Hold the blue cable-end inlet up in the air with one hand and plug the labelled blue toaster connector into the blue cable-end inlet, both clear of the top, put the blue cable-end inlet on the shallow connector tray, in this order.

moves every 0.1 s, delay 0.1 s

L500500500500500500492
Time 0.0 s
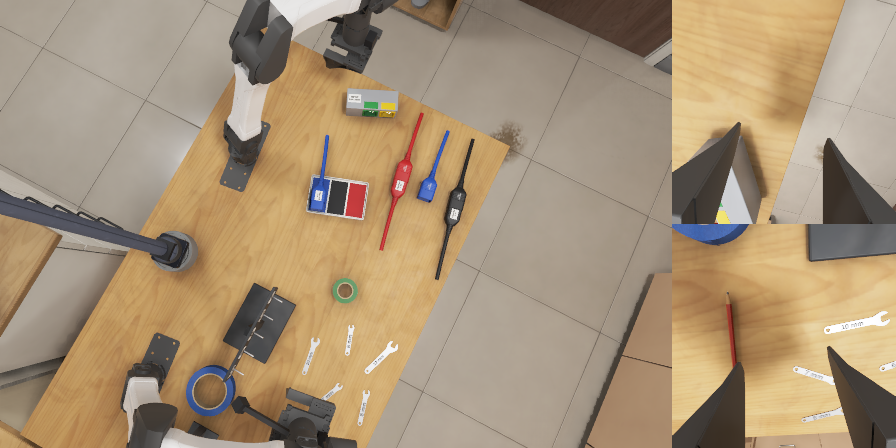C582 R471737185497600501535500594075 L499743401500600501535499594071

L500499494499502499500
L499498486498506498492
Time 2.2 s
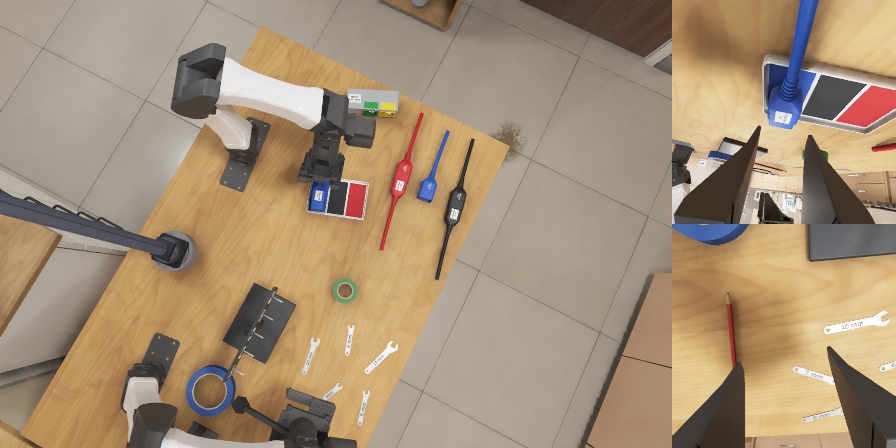C582 R471737185497600501535500594075 L491747315492581442599500486036

L500508501500499499500
L500514504500497498500
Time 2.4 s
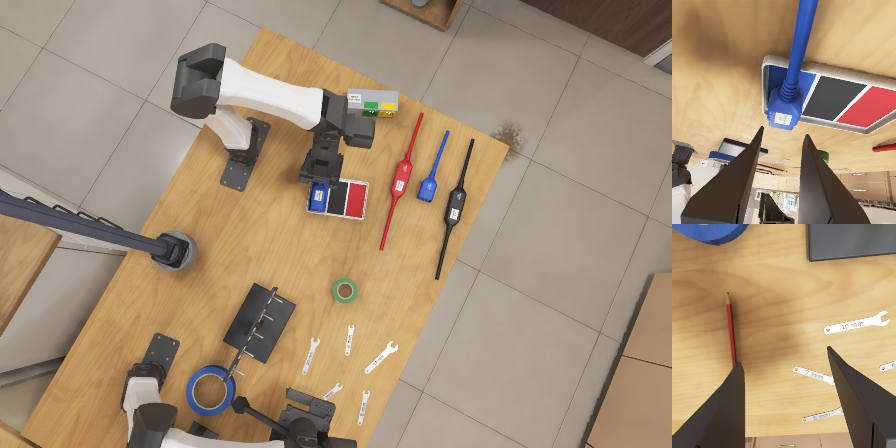C582 R471737185497600501535500594075 L491749315493581442599499487036

L500518505500497497500
L499520505500497497500
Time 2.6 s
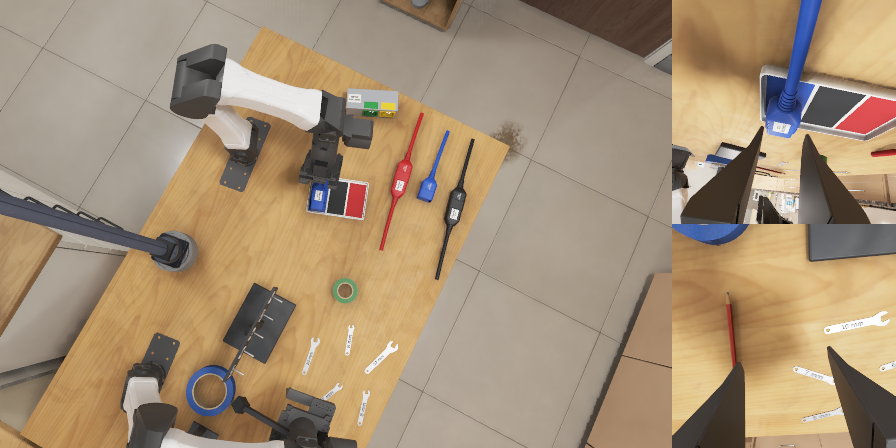C582 R471737185497600501535500594075 L491752316495581442599498488036

L499518503500498498497
L499516501500499499497
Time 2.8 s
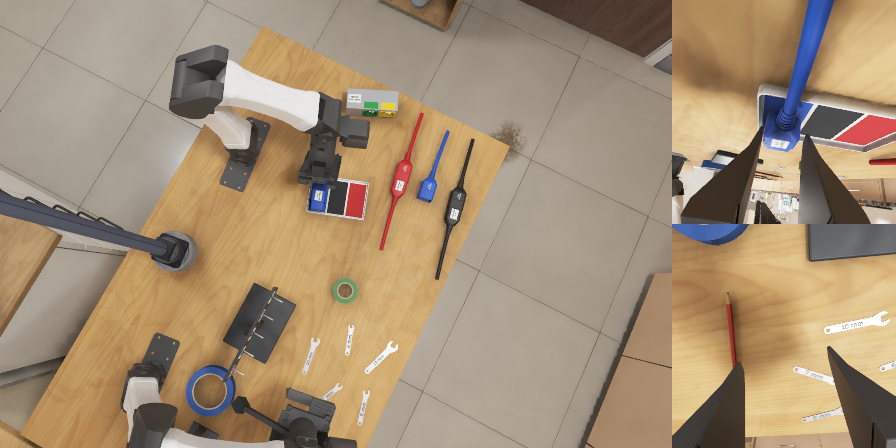C582 R471737185497600501535500594075 L491756317497581442599496489033

L499514500
L499511500
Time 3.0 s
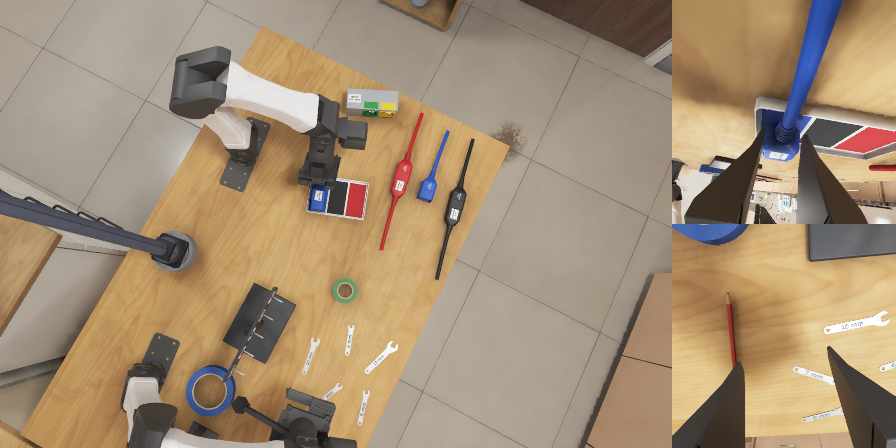C582 R471737185497600501535500594075 L491758317497581442599495489033

L500507501
L500504501
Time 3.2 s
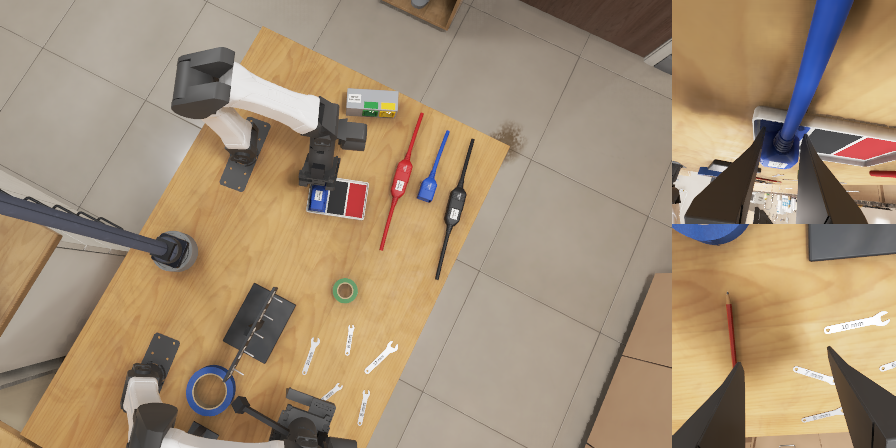C582 R471737185497600501535500594075 L491760317498581442599495490033

hold
hold
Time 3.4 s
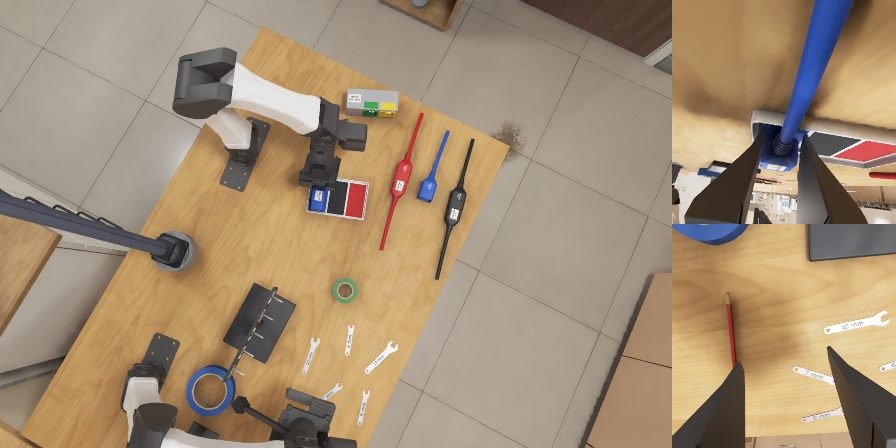C582 R471737185497600501535500594075 L491760317498581442599495489033

hold
R502497506500500499495 L499501500500500501467
R504493514500501498491
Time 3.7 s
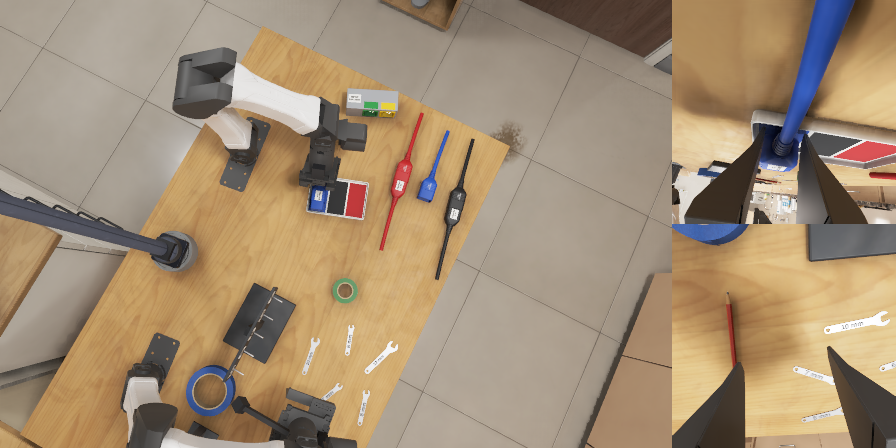C582 R472737186498600501535500594071 L491760317497581442599496489022

R509488526500501497500 L500501501500499500500
R513483536500502495495
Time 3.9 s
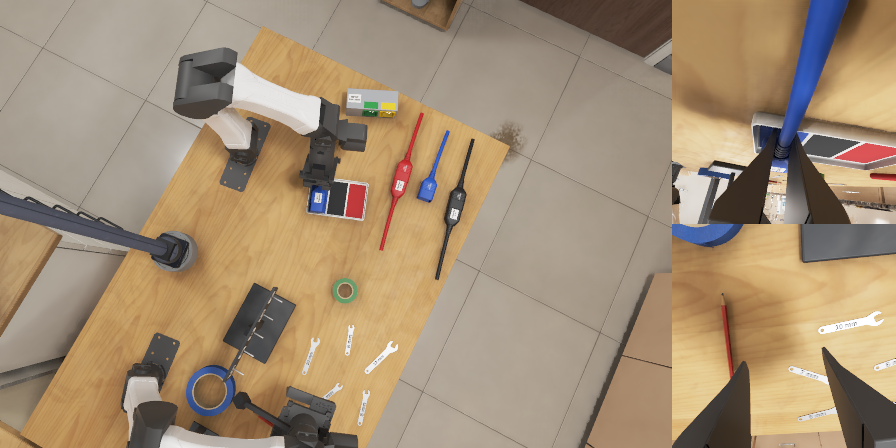C582 R473735190499600501536500593066 L491760317497581442599496490014

R516478542500503493500
R517478543500504491496
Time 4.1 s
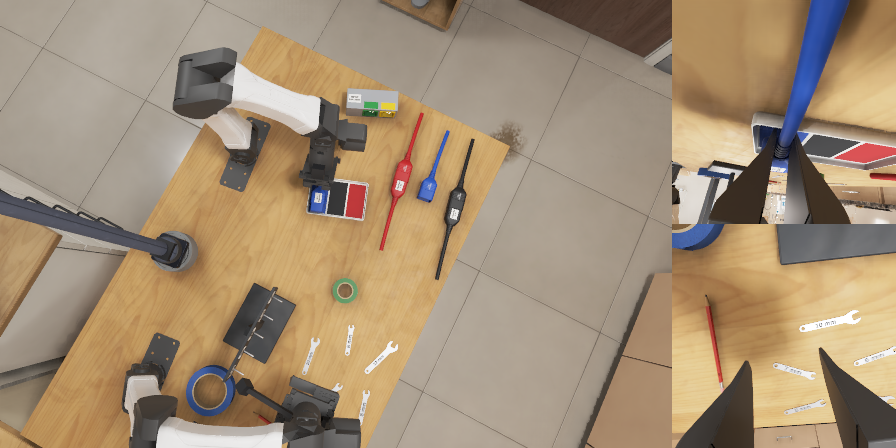C582 R476731198504600501538498593061 L491760317497581442599496490014

R518479544500504490500
R519480545501504490495 L500500500
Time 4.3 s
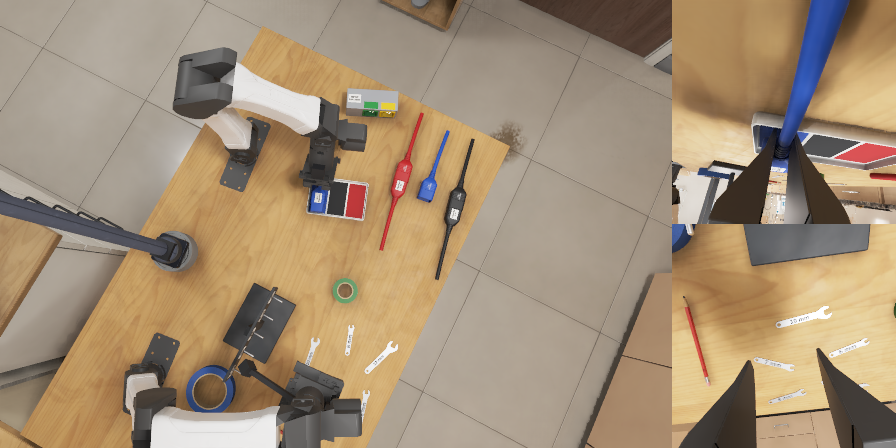C582 R481726209513599500541494591052 L490760317497581442599496490014

R520481545503505489500 L500496500
R522482546504506487497 L500489501
